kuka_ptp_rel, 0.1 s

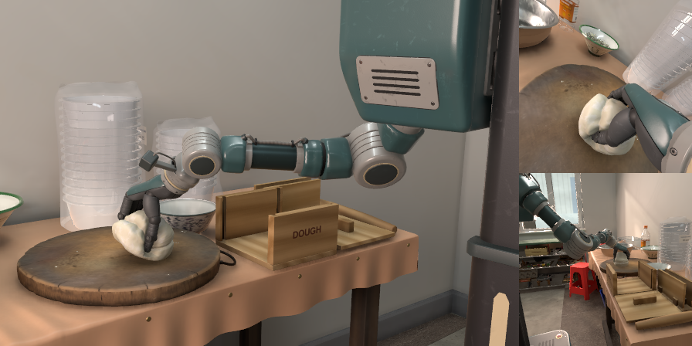R joints 38 16 -58 85 9 -59 62, 604 60 71, 11 20 -97, 99 3 12, 44, tips 16 9 125, 21 69 126, 4 68 127, -13 80 122, -28 78 109. Torso joints 696. Base. Camera -353 757 446, 66 -72 -21, -73 -68 2

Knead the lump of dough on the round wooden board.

PTP_REL {A1 -0.66, A2 -1.09, A3 1.50, A4 -1.16, A5 -0.73, A6 -0.47, A7 2.80}
GRIP(37.1)
SET_thumb({thumb_x -0.1, thumb_y 1.9, thumb_z -0.8})
SET_ring({ring_x 0.2, ring_y -1.8, ring_z 0.1})
SET_little({little_x 0.7, little_y -1.2, little_z 0.3})
